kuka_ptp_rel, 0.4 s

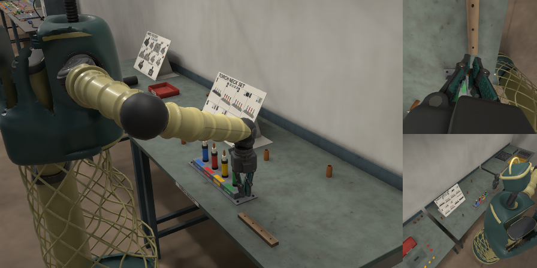R joints 111 71 45 119 83 65 -44, 581 -416 115, 0 0 -100, -100 -1 0, 8. Torso joints 817. Base. Camera 252 -1682 957, 13 89 -43, 98 -17 -5

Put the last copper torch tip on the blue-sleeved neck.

PTP_REL {A1 1.07, A2 -1.44, A3 3.51, A4 2.15, A5 1.88, A6 3.35, A7 -13.21}
GRIP(0.1)
SET_torso({t1 -2.7})
